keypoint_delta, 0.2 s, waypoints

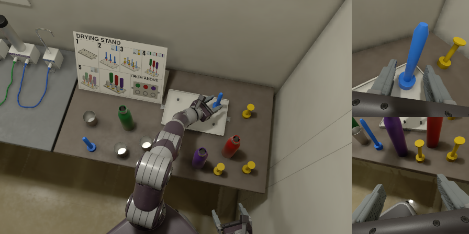R 217 1205 100, -18 67 72, 97 0 23, 94. L 208 1304 591, 72 41 56, 61 0 -79, 50. Base. Camera 2193, 2 93 37, 100 -2 0

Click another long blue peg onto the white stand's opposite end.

R499500499501499501501499501 L465472474496503512481504512 B500500500
